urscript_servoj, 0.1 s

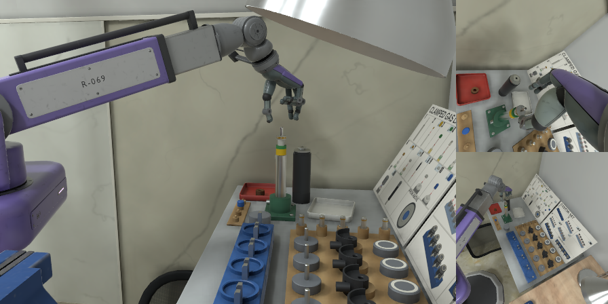R joints -23 105 97 1 -68 -2, 657 281 249, 0 -1 -100, 90 43 0, 60, tips 15 10 122, 24 86 123, 6 85 123, -8 31 78, -18 32 70. Torso joints 610. Camera 409 -803 392, 10 97 -21, 99 -10 -1
servoj([-0.4049, 1.8317, 0.097, 0.0196, -1.1884, -0.0381])
rq_move(90)
set_thumb([0.015, 0.010, 0.122])
set_index([0.024, 0.086, 0.123])
set_middle([0.006, 0.085, 0.123])
set_ring([-0.008, 0.031, 0.078])
set_little([-0.018, 0.032, 0.070])
set_torso([0.610])

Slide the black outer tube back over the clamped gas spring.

servoj([-0.4440, 1.8085, 0.122, -0.0081, -1.1651, 0.0067])
set_thumb([0.015, 0.011, 0.122])
set_index([0.024, 0.085, 0.123])
set_middle([0.006, 0.086, 0.123])
set_little([-0.018, 0.032, 0.071])
